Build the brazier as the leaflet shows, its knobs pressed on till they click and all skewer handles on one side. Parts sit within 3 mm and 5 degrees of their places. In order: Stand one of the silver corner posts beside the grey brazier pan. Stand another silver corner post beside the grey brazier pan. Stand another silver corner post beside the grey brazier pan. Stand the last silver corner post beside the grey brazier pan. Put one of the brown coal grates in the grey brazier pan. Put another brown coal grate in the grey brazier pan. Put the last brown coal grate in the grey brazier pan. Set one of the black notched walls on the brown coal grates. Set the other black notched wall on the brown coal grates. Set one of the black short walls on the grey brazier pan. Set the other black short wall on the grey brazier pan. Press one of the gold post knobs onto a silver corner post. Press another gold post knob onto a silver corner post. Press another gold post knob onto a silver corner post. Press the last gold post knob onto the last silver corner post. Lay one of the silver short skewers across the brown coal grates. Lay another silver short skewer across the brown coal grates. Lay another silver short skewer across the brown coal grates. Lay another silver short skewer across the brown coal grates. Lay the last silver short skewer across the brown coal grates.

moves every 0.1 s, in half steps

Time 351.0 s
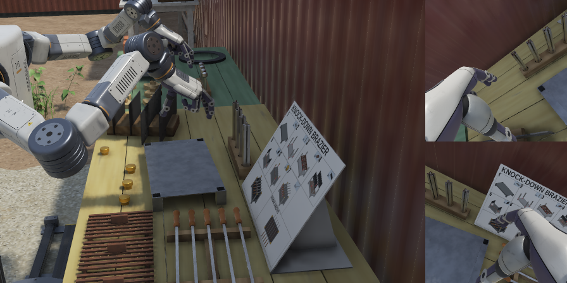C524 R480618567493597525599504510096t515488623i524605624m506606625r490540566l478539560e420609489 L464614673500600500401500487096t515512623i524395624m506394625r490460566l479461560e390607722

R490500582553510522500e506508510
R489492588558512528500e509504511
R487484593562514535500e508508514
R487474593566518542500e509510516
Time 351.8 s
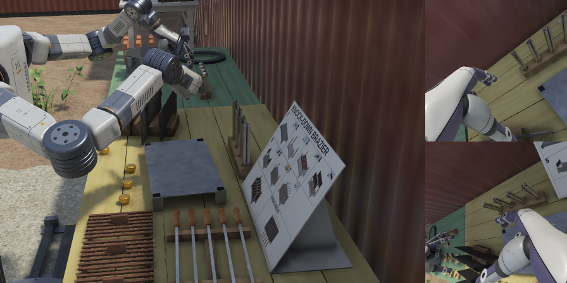C524 R477603608474512596578561514096t515488623i524605624m506606625r490540566l478539560e424612495 L464614673500600500401500487096t515512623i524395624m506394625r490460566l479461560e390607722

R526442557577528584500e510512522
R541446543578530593500e511512523
R557454529579530600500e511512523
R569466515581530606500e510514524
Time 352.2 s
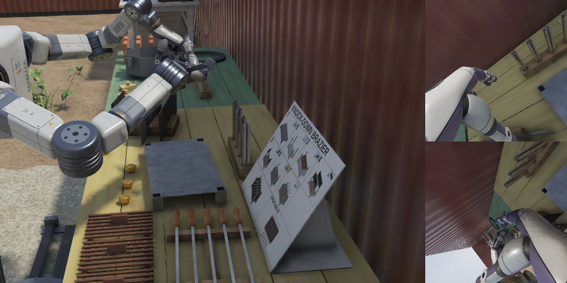C524 R488590616509449586532583546096t515488623i524605624m506606625r490540566l478539560e426614500 L464614673500600500401500487096t515512623i524395624m506394625r490460566l479461560e390607722

R582480501582528607500e510512524
R595496488586530614500
R605506482588530615500
R610508482591530611500
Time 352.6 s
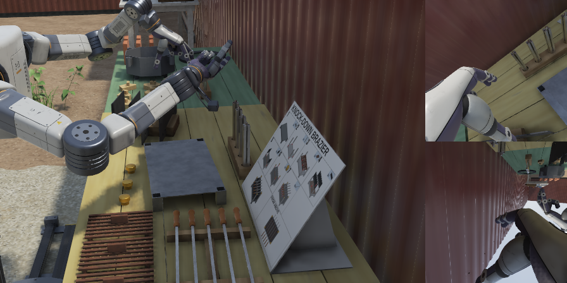C524 R511589612573443538489545588096t515488623i524605624m506606625r490540566l478539560e429616506 L464614673500600500401500487096t515512623i524395624m506394625r490460566l479461560e390607722

R604506488588528602500
R592500495581526591500
R578496503575524581500
R564500511571522577500
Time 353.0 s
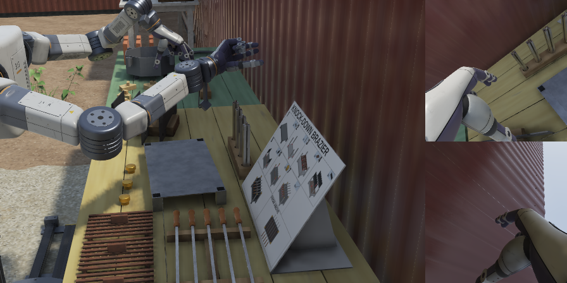C524 R531591610600490501497482598096t515488623i524605624m506606625r490540566l478539560e435613519 L464614673500600500401500487096t515512623i524395624m506394625r490460566l479461560e390607722

R551508519567520574500
R537514527564520574500e520464565
R522522533559522572500e514466564
R509526534552522569500e511464558
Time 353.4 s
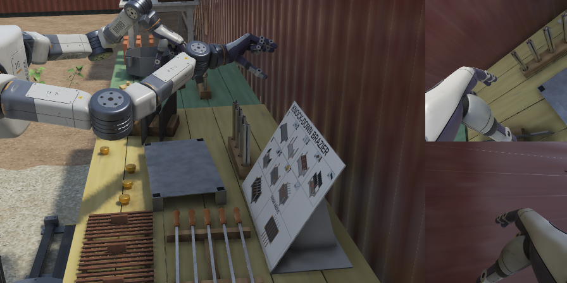C524 R538598615589544494532447579096t515488623i524605624m506606625r490540566l478539560e439606532 L464614673500600500401500487096t515512623i524395624m506394625r490460566l479461560e390607722

R499536531547522568500e508468553
R493544520540524565500e505472544
R487552510535528563500e504472539
R484558496529532562500e502478531
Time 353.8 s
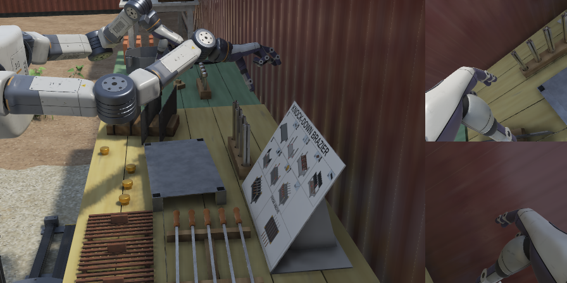C524 R535609619558581498569452554096t515488623i524605624m506606625r490540566l478539560e440600542 L464614673500600500401500487096t515512623i524395624m506394625r490460566l479461560e390607722

R479560484521534560500e499478522
R478560474515534554500e501482518
R477552472511532547500e499484510
R476546470508530542500e501486509
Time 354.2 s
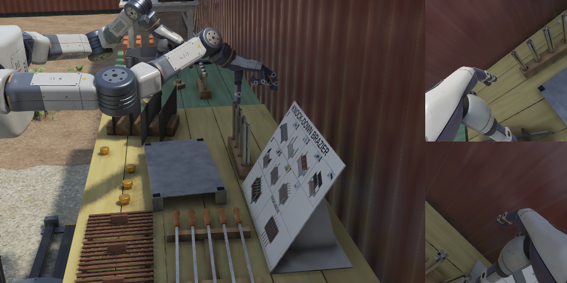C524 R529621615527596499591475532096t515488623i524605624m506606625r490540566l478539560e440596546 L464614673500600500401500487096t515512623i524395624m506394625r490460566l479461560e389607722

R477538472505526536500e500488507
R480528477504522530500e500488507
R483520482504518523500e500492504
R487514487502514515500e500498504
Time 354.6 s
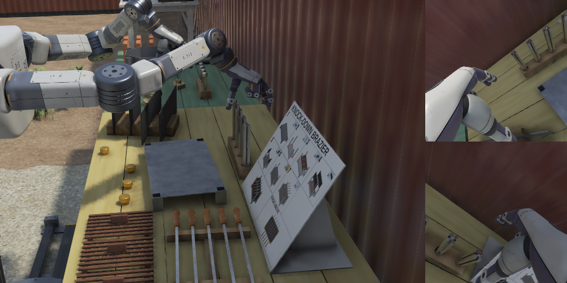C524 R523628609503600500599497514096t515488623i524605624m506606625r490540566l478539560e440594547 L464614673500600500401500487096t515512623i524395624m506394625r490460566l479461560e390607722

R492508491501508509500e501498502
Re501498502
hold
hold
hold
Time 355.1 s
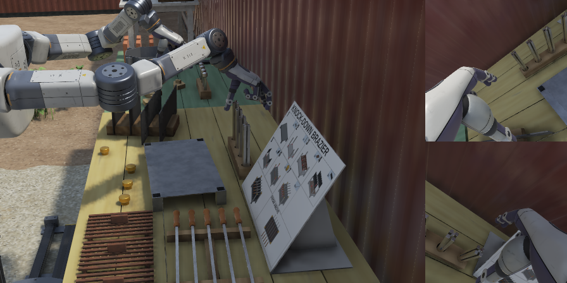C524 R523629609501600500599499512096t515488623i524605624m506606625r490540566l478539560e440594547 L464614673500600500401500487096t515512623i524395624m506394625r490460566l479461560e389607722

R500508500t500508501i500489501m500492500
R500516500t500512501i500485501m500488500
R500526500t500512501i500487500m500488500
R500532500t500512500i500489500m500488500
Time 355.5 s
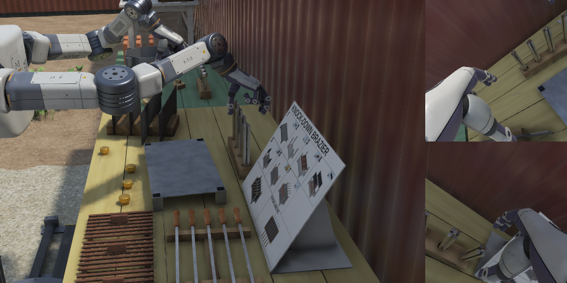C524 R523632609501600500599499512078t515500624i524590625m506594625r490540566l478539560e440596547 L464614673500600500401500487096t515512623i524395624m506394625r490460566l479461560e389607722

R500528500t500513500i500488500m500488500
R500522500t500513500i500487500m500488500
Rt500512500i500488500m500488500
Rt500511500i500495500m500488500
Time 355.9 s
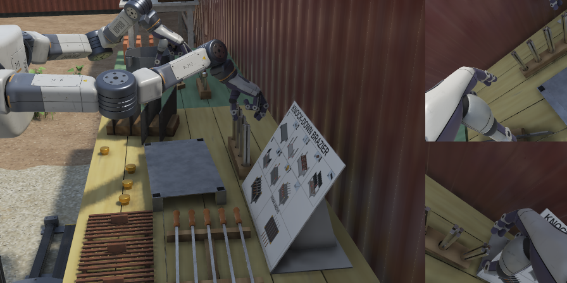C524 R523636609501600500599499512048t515515624i524575625m506579625r490540566l478539560e440598546 L464614673500600500401500487096t515512623i524395624m506394625r490460566l479461560e389607722

Rt500508500i500495500m500495500
R502500499t500502500m500495500
Rt500498500i500499500m500499500
R500502500t501509498i499495499m500493498r500500499l500500499
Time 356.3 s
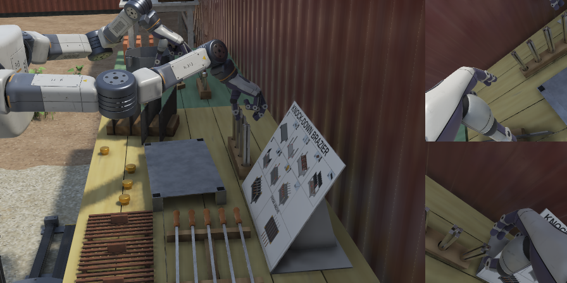C524 R523636609501600500599499512040t515519624i524573625m506573625r490540566l478539560e440598546 L464614673500600500401500487096t515512623i524395624m506394625r490460566l479461560e389607722

R498512501t500505499i500497499m500498499r500500499
R500526500498500501500t501515497i499493498m500493498r500500498l501500498
R502550499t499497501i500503501m500502501r500500501l501500500
R500566500
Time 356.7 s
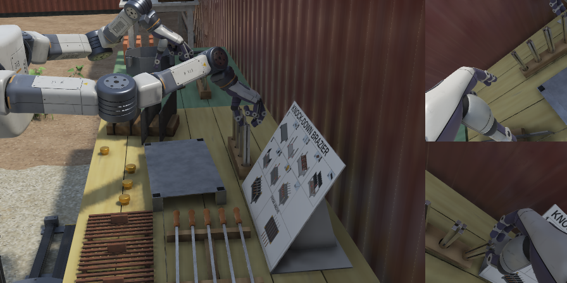C524 R523644609500600500599500512027t515527623i523569625m506569624r490540565l479539559e440601547 L464614673500600500401500487096t515512623i524395624m506394625r490460566l479461560e389607722

R500570500l500500501
R500562500t500503500i500495500m500496500e497524499
R500548500t500505500
R500530500
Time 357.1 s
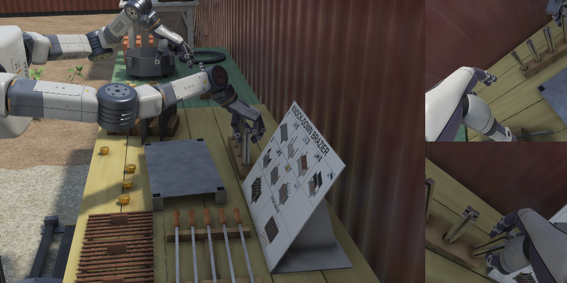C524 R523655609500600500599500512027t515526624i523568625m506568625r490540566l479539559e439607547 L464614673500600500401500487096t515512623i524395624m506394625r490460566l479461560e390607722

Rt500504500i500495500m500496500
R500504500t500504500i500495500m500496500
hold
Rt500504500i500495500m500496500
